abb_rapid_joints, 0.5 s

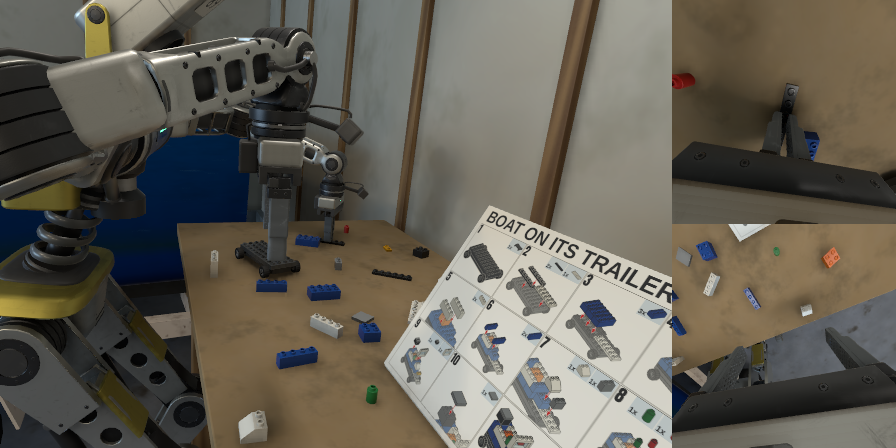R joints 153 82 -128 129 112 -104 48, 289 -323 239, 0 0 -100, -1 -100 0, 110. L joints 89 54 -108 79 93 -72 -1, 498 358 19, 0 0 -100, -42 -91 0, 9. Torso joints 331. Base. Camera 243 -889 419, 21 94 -27, 98 -19 9
T_ROB_R: MoveAbsJ [153.4,81.9,-128.3,129.3,111.7,-103.9,47.7], vmax, fine, tool0;
T_ROB_R: g_MoveTo 110.0;
T_ROB_L: MoveAbsJ [89.2,54.3,-107.7,78.9,93.2,-71.6,-0.7], vmax, fine, tool0;
T_ROB_L: g_MoveTo 8.5;
Set_torso [331.4];
Set_base [0.0,0.0,0.0];

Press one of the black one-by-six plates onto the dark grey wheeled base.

T_ROB_R: MoveAbsJ [153.4,82.0,-128.3,129.4,111.7,-103.9,47.7], vmax, fine, tool0;
T_ROB_L: MoveAbsJ [93.2,56.8,-106.2,87.5,92.5,-76.3,0.9], vmax, fine, tool0;
T_ROB_L: g_MoveTo 0.0;
Set_base [0.1,0.0,0.0];
